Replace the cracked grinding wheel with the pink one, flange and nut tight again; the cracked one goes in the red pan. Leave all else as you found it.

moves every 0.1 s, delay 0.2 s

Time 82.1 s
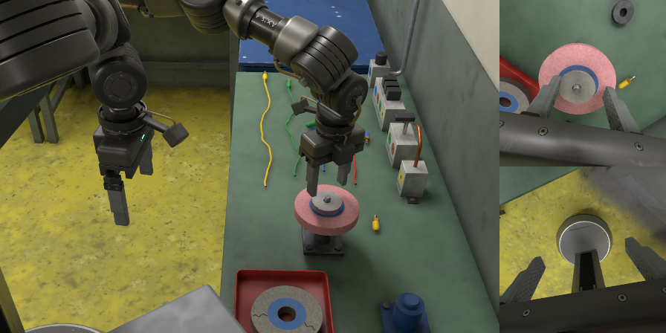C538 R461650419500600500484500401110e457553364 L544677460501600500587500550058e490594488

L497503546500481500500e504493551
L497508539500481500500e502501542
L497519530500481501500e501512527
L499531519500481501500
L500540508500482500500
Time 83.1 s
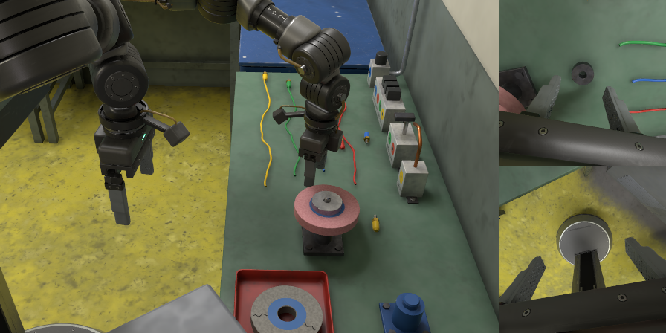C538 R462650419500600500484500401110e457553364 L542697488499600500540501592058e493605516

hold
L500499500500500500500
hold
hold
L500507499
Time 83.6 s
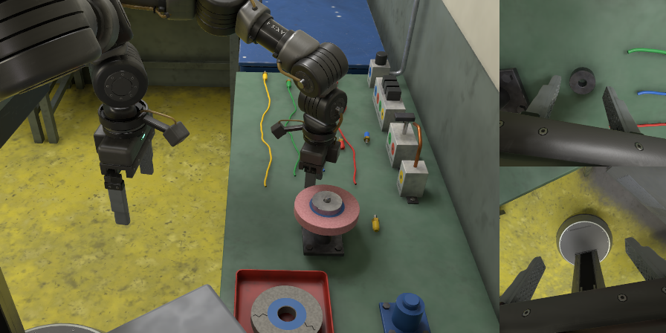C538 R462650419500600500484500401110e457553364 L542703488500600500535500594058e492609515

L500513499
L499516500
L500514501
L500509500
hold
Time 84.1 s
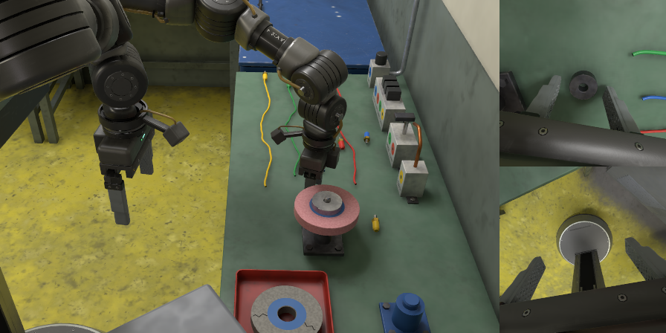C538 R462650419500600500484500401110e457553364 L542707488500600500535500594058e492612513

hold
hold
L500499500500500500474
hold
hold
hold
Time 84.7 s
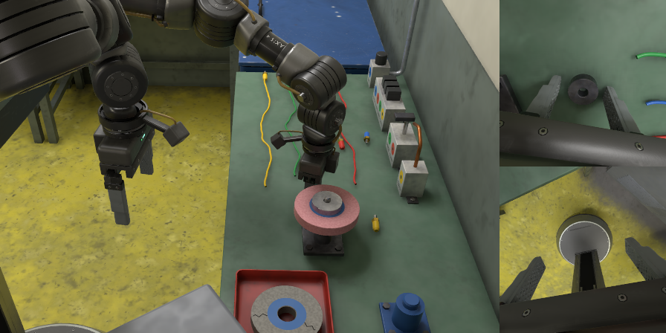C538 R462650419500600500484500401110e457553364 L542709488500600500535500594058e492614513

L499500500
hold
L500492500500497500495
L500479500500492500500
L500463500500487500500
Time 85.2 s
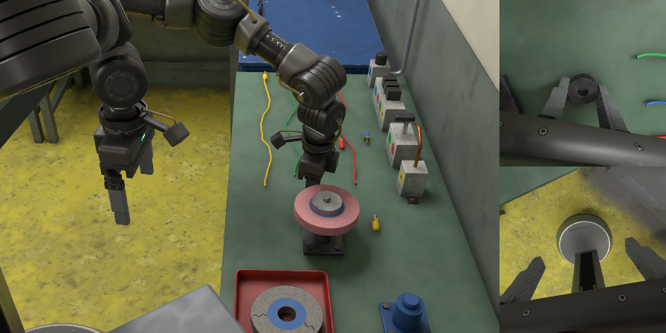C538 R462650419500600500484500401110e457553364 L542709488500600500535500594037e492614513

L499452500500483500500e504469513
L500448499500481500500e502464510
L500448499500480500500e501460505
Re500501500 L500455491500481501500e500465495
L501463478500483500500e499474481
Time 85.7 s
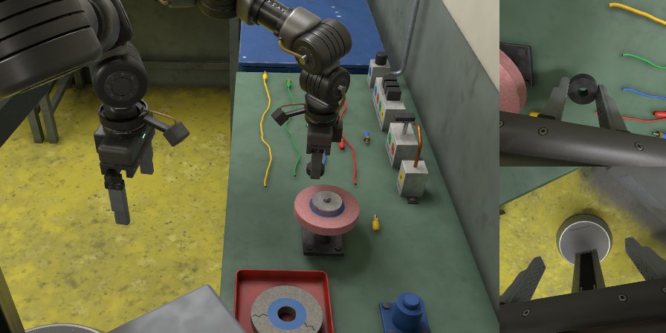C538 R461650419500600500484500401110e458553364 L542688488501600500508500600036e493602518

L500478463501485501500e498485462
L503486451501488500500e497493448
L503497445500491500500e493506437
L503501445500492500500e487514429
L502503454500493500500
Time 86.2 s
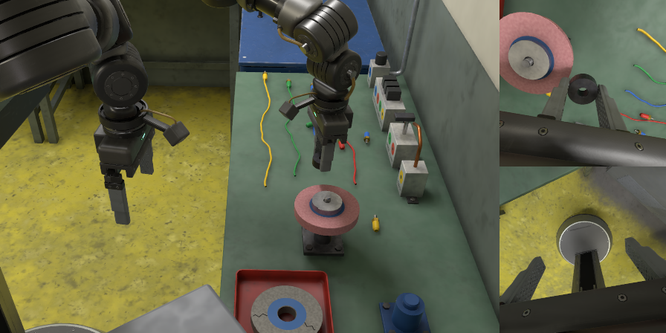C538 R462650419500600500484500401110e457553364 L543675472500600500481500598036e492590505

L501505467500495499500
L501505482500497499500
hold
L501501500
hold
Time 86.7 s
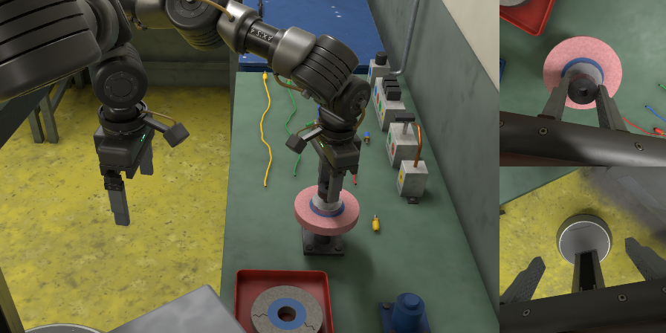C538 R461650419500600500484500401110e458553364 L544677453500600500472500596036e486598477

hold
hold
L500500500
L500501501
L500504501
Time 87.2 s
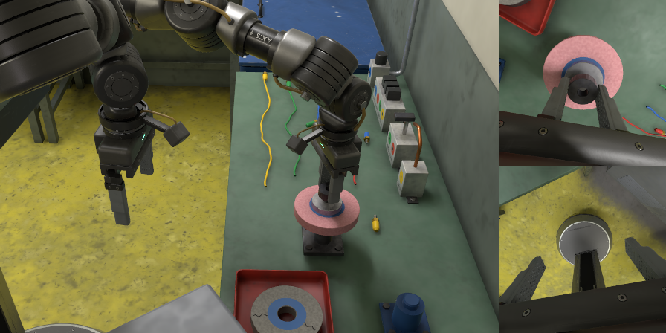C538 R462650419500600500484500401110e458553364 L544677454500600500472500596036e485599476

L500505501
L500505500
L500504500
L500499500
hold
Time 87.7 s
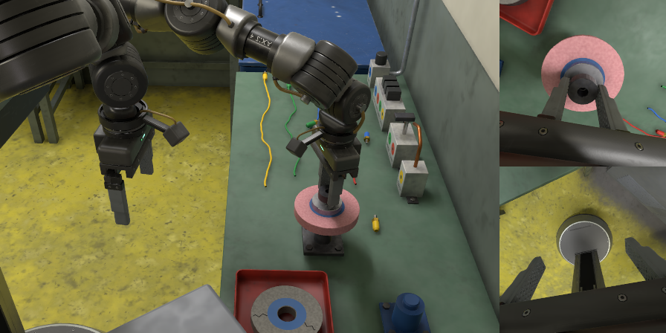C538 R461650419500600500484500401110e458553364 L544679454500600500472500596036e485600476

hold
hold
hold
hold
L500499500500523500500
L500499500500546500500
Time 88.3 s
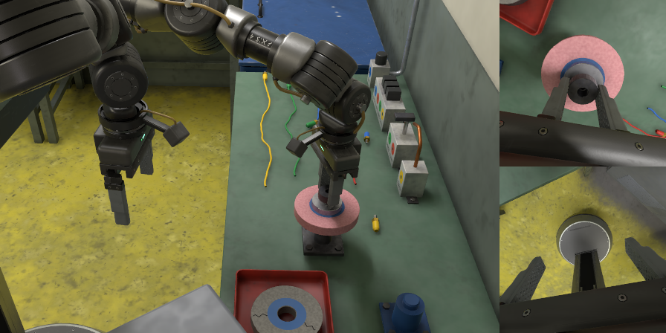C538 R462650419500600500484500401110e458553364 L544679454500600500472500596036e485600476

L500499500500558500500
L500499500500558500500
L500500500500558500500e503490506
L500500500500558500500e500496502
L500500500500558500500e501499501
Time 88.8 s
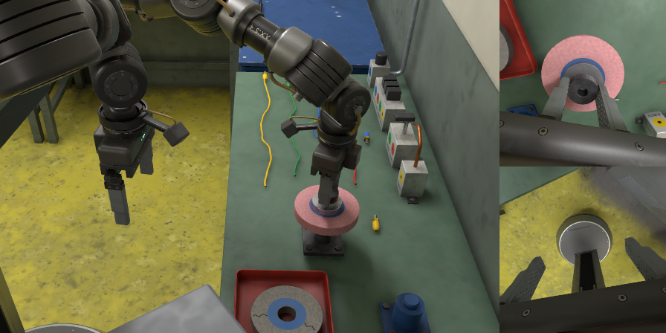C538 R461650419500600500484500401110e458553364 L544679454500600500552500585036e487594481

L500500500500559500500e501499501
L500500500500559500500e500500500
L500500500500559500500e500501500
L500500500500559500500e500501500
L500500500500559500500e500501500
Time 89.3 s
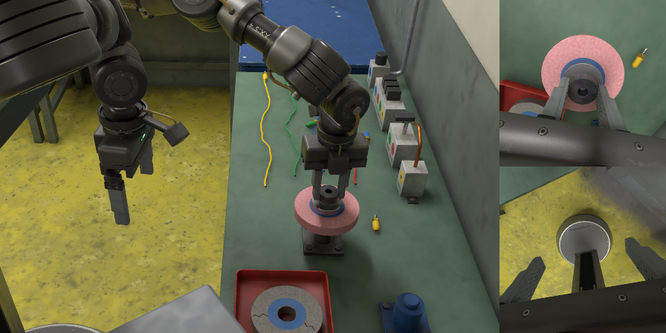C538 R462650419500600500484500401110e458553364 L544679454500600500600500499036e487593482

L500500500500559500500e500501500
L500500500500559500500e500501500
L500500500500559500500e500501500
L500500500500559500500
L500500500500558500500e500499500
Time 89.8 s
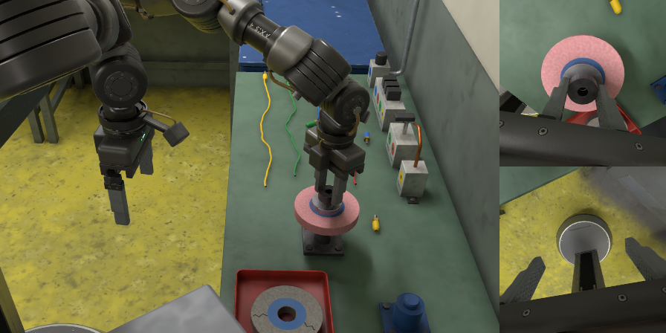C538 R461650419500600500484500401110e458553364 L544679454500600500549500413036e487593482

L500500500500559500500e499503499
L500500500500558500500e499503499
L500500500500559500500e499500500
L500500500500559500500e499499500
L500500500500559500500e499501499
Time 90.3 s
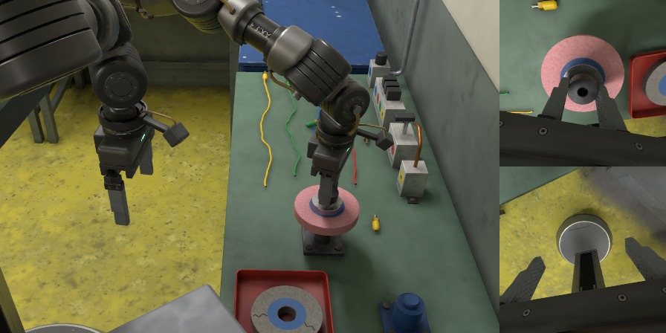C538 R461650419500600500484500401110e458553364 L544679454500600500450500413036e487593482

L500500500500559500500e499501499
L500500500500560500500e498500499
L500500500500559500500e501499500
L500500499500559500500
L500500499500559500500
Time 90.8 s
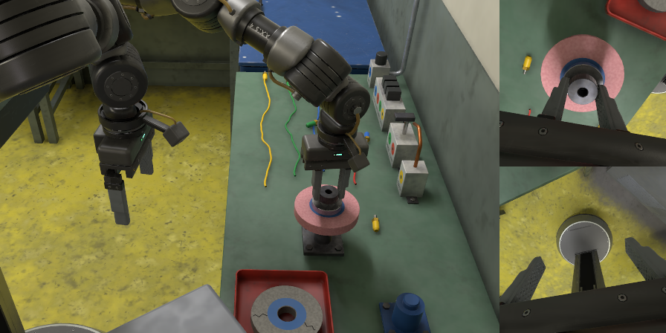C538 R461650419500600500484500401110e458553364 L544679454500600500400500500036e487593482

L500500499500555500500
L500500500500535500500
L500500500500514500500
hold
hold
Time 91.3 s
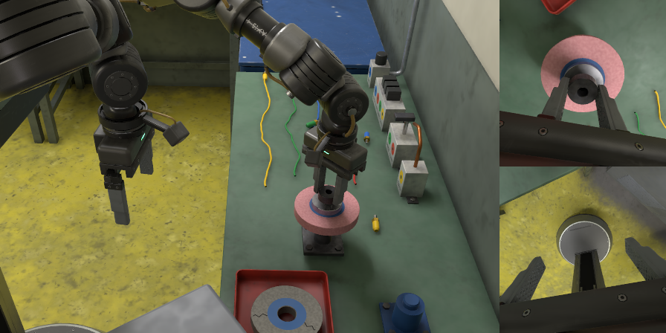C538 R461650419500600500484500401110e458553364 L544679454500600500432500574036e487589483

L500500499500477500510
L500500499500454500500e501514497
L500500499500442500500
L499501500500441500500
L499500500500441500500
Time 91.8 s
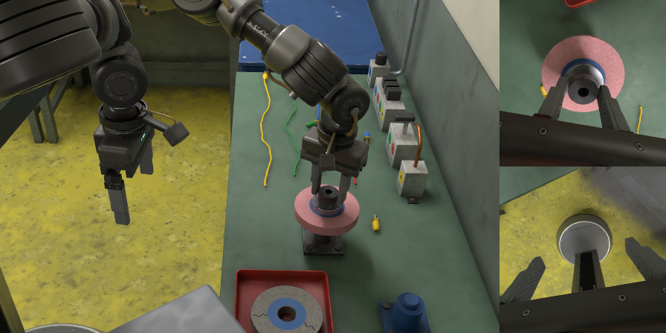C538 R461650419500600500484500401110e458553364 L544679454500600500409500542046e487591482

L499500501500441500500
L499500501500441500500e496513490
L500500500501441500500e496506492
L500500500501442500500e498502496
L500500500500442500500e500501500
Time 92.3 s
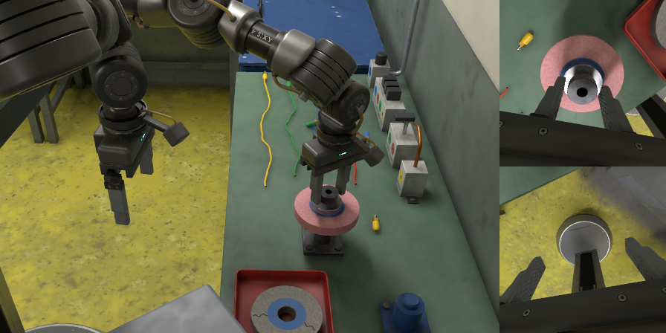C538 R462650419500600500484500401110e458553364 L544679454500600500419500442046e486598479

L500499500500441500500e500499500
L500500500500442500500e500498501
L500500500500442500500e500499501
L500500500500441500500e499500501
L500500500500441500500e501500500
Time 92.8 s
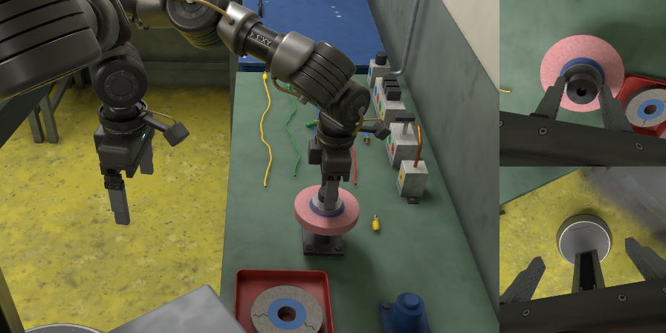C538 R462650419500600500484500401110e458553364 L544679454500600500508500400046e486599478

L500499500500441500500e500500500
L500499501500441500500e501501499
L499500500500441500500e500500501
L499500500500441500500e500501500
L500500500500441500500e500500500
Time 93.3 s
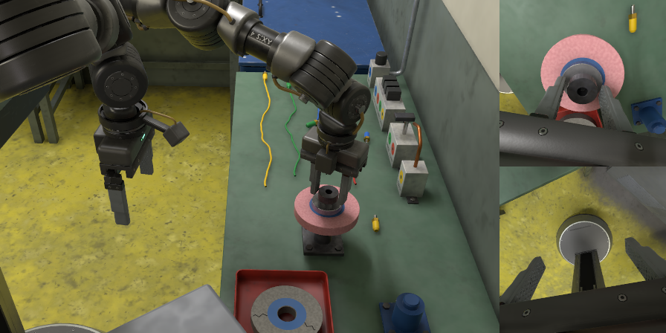C538 R462650419500600500484500401110e457553364 L544679454500600500590500457046e486599478

L500500500500441500500e500500500
L500500500500441500500e500500500
L500499500500441500500e500500499
L500500500500441500500e499499501
L500500500500442500500e499500500
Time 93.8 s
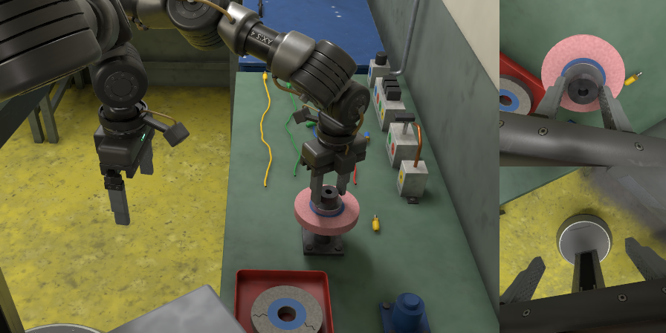C538 R462650419500600500484500401110e458553364 L544679454500600500583500556046e486599478

L500500500500442500500e501500499
L499500500500441500500e498505495
L499499500500449500486e497505495
L500500500500487500500
L500500500500530500500
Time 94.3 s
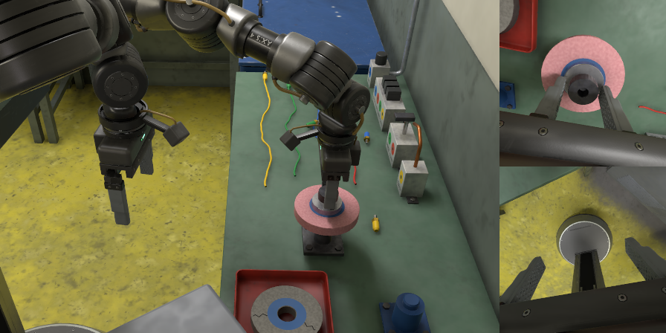C538 R462650419500600500484500401110e458553364 L544679454500600500494500600046e486600477

L500500499500554500500
L500500500500560501500
L500500500500560501500
L500500499500560500500e501493504
L500500499500558500500e502499501
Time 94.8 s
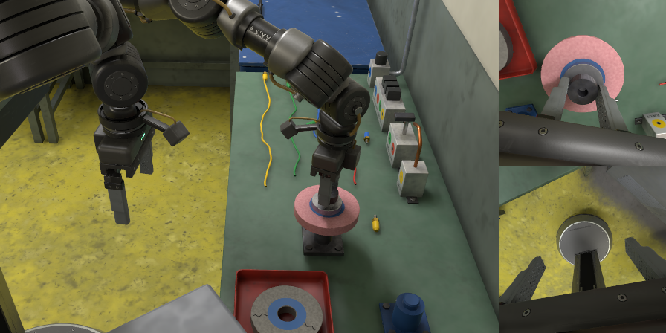C538 R461650419500600500484500401110e458553364 L544679454500600500552500586037e487595480

L500500499500559500500e500500500
L500500499500559500500e501500500
L500500499500559500500e500500500
L500500499500558500500e500501500
L500500499500559501500e500499499
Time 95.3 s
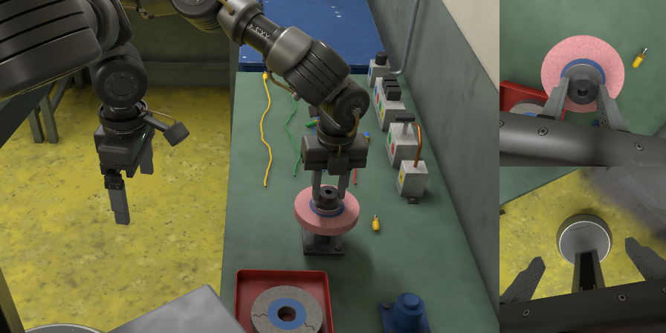C538 R462650419500600500484500401110e458553364 L544679454500600500600500498037e487593482

L499500499500559501500e500501498
L499500499500559500500e499503499
L499500499500559500500e501502500
L499500499500559501500e500499499
L499500499500558501500e499499498
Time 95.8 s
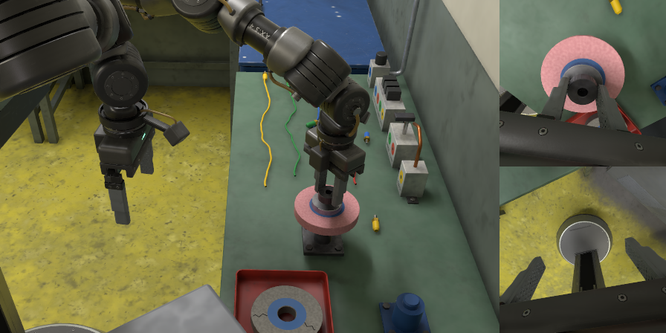C538 R462650419500600500484500401110e457553364 L544679454500600500549500413037e487593482

L499500499500559500500e501500500
L499500499500559500500e499502499
L499500500500558500500e500502500
L499500500500559500500e501500501
L499500500500559500500e499499501
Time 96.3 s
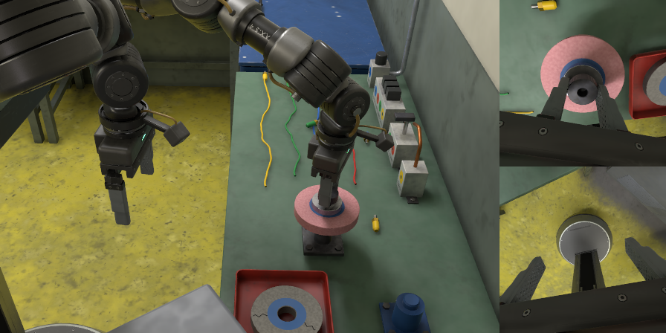C538 R462650419500600500484500401110e458553364 L544680454500600500450500413037e487593481

L499500500500559500500e501500501
L499500500500559500500e499501500
L500500500500559500500e501500500
L500500500500558500500
L500500500500558500500e501492503
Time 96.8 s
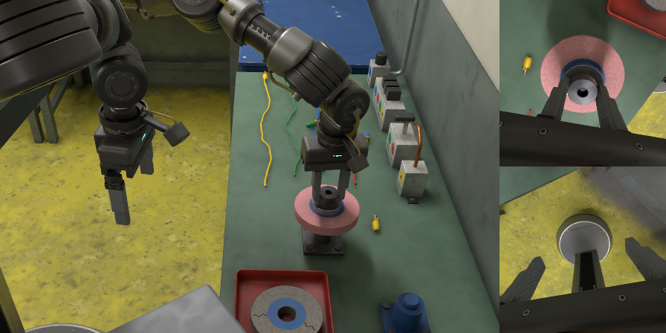C538 R462650419500600500484500401110e457553364 L544680454500600500400500500037e487593482

L500500500500555500500
L500500500500537500500
hold
hold
hold
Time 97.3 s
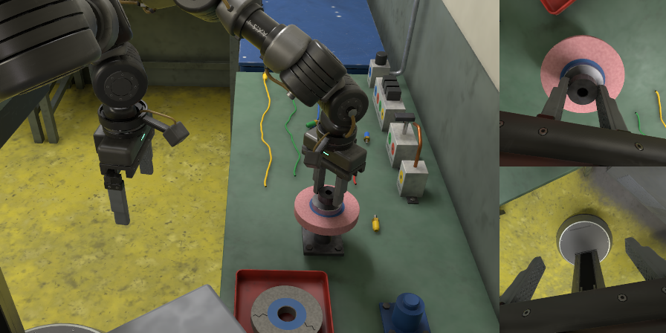C538 R461650419500600500484500401110e457553364 L544680454500600500433500574037e487590483

L500500500500477500510
L500500500500454500509
L500500500500442500500
L500500499500441500500
L500500500500441500500e497519488
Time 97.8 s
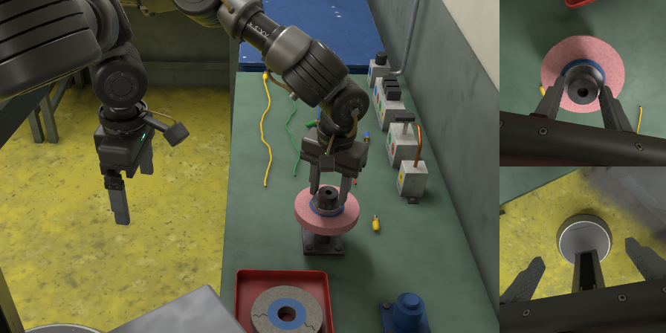C538 R462650419500600500484500401110e457553364 L544680454500600500409500542047e487592482

L499500500500441500500
L499500500500441500500e497509493
L499500500500442500500e499502499
L500499501500442500500e501500500
L500500501500442500500e499501500
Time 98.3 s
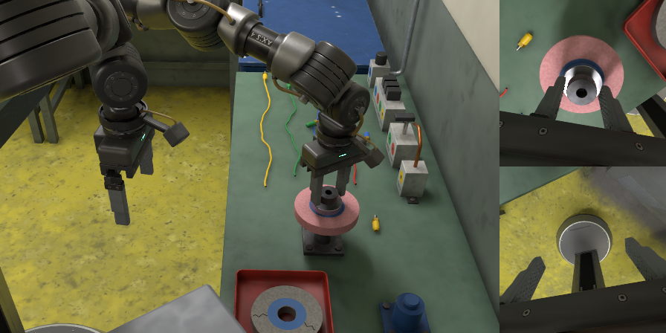C538 R462650419500600500484500401110e458553364 L544680454500600500419500442046e486599478

L500500500500442500500e500500500
L500500499500442500500e501500499
L500500500500441500500e501499501
L500500500500441500500e500499501
L500499500500441500500e500499500
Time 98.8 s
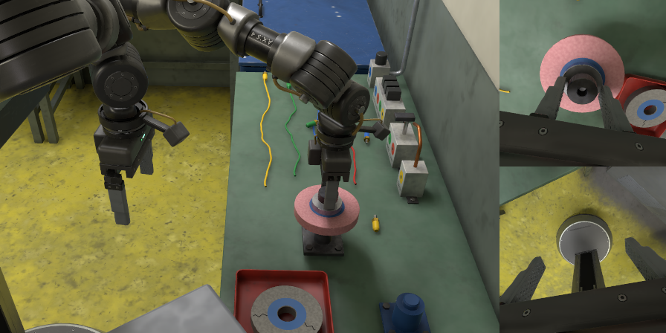C538 R462650419500600500484500401110e458553364 L544680454500600500508500400046e486599478

L500500500500441500500e499501498
L500500500500442500500e500500500
L500500500500441501500e500500499
L500500500500441501500e499499500
L499499500500441500500e500499501
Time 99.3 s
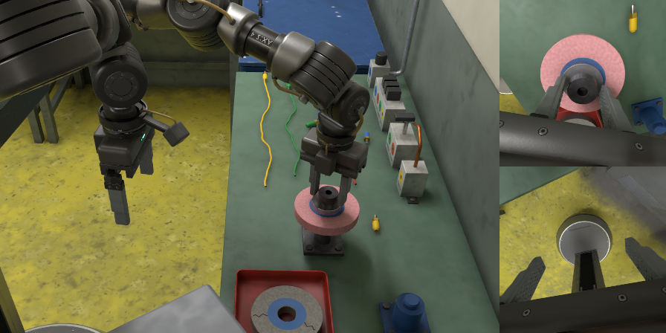C538 R461650419500600500484500401110e458553364 L544680454500600500590500456046e486599478

L499499500500441500500e501500500
L500500501500441500500e500501500
L500500500500442500500e500501499
L500500500500442500500e501500500
L500500500500441500500e500500500
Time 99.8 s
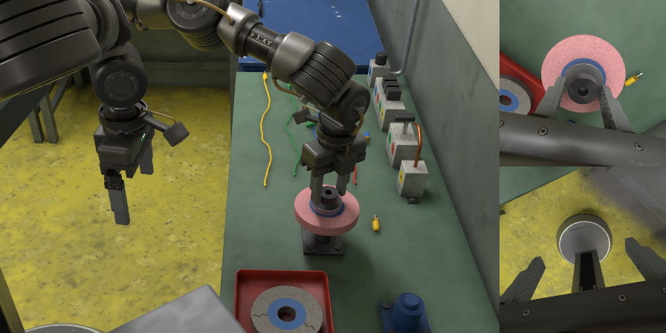C538 R461650419500600500484500401110e457553364 L544680454500600500583500556046e486599478

L500500500500441500500e500500500
L499500500500441500500e500502498
L500499500500449500487e497505494
L500500500500488500500
L500500500500530500500
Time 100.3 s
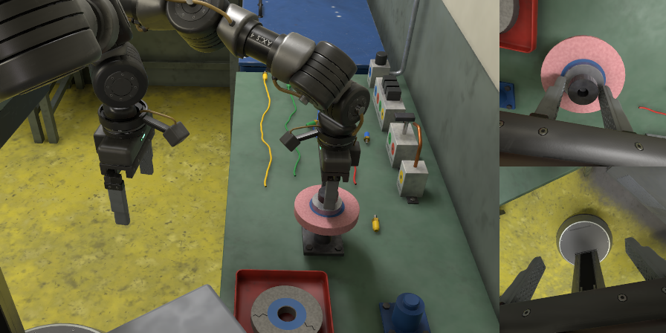C538 R462650419500600500484500401110e457553364 L544680454500600500494500600046e486600477

L500500500500554500500
L500500499500558500500
L500500500500559500500
L500500500500559501496e502493503
L500500500500559501500e501498500
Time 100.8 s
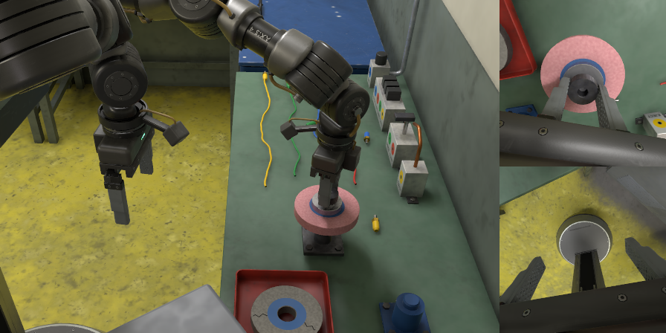C538 R461650419500600500484500401110e458553364 L544680454500600500552500586036e487595480

L500500499500559500500e500502499
L500500499500559500500e500501499
L500500499500559500500e499501499
L500500499500559500500e501500500
L500500500500558500500e501501501
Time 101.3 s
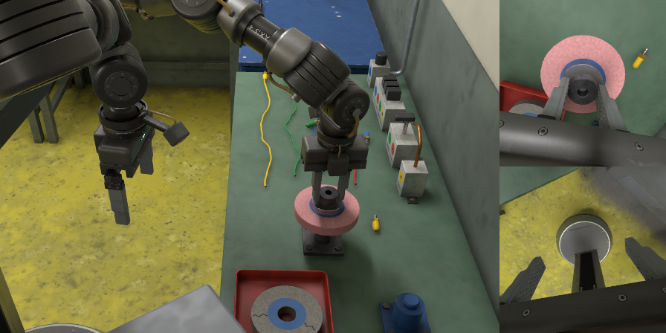C538 R462650419500600500484500401110e457553364 L544680454500600500600500498036e487594481

L500500500500558501500e500500499
L500500500500559501500e500501498
L500500499500560500500e499500499
L500500499500559500500e500500499
L500500499500558500500e500499500
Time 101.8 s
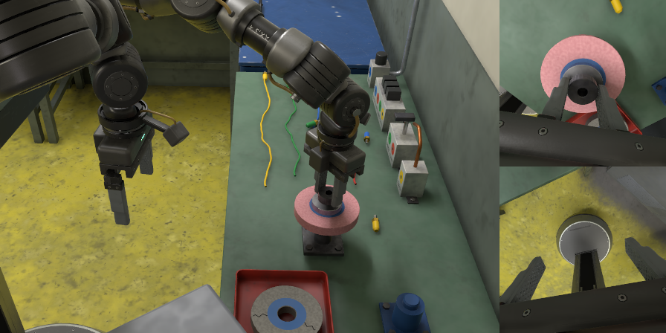C538 R461650419500600500484500401110e457553364 L544680454500600500549500413036e487593481

L500500499500558500500e500500500
L500500500500559500500e500502500
L500500500500559500500e499501500
L500500500500559500500e500501500
L500500499500559500500e500501499
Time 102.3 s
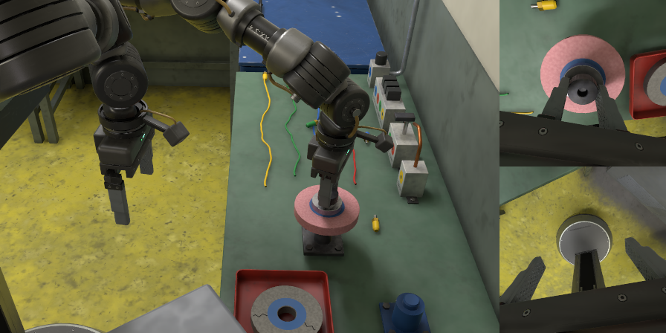C538 R462650419500600500484500401110e457553364 L544680454500600500450500414036e487594481

L500500499500558500500e500499500
L500500499500558500500e499499500
L500500499500559500500e500500500
L500500499500559501500e501499500
L500500499500559501500
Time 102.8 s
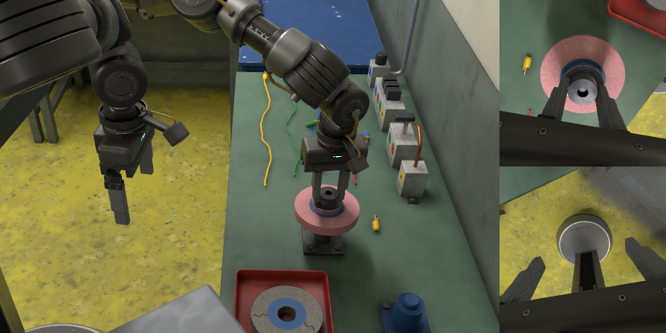C538 R461650419500600500484500401110e458553364 L544680454500600500400500499036e487593481

L500500499500555500500
L500500500500536500500
hold
L500500500500503500500
hold
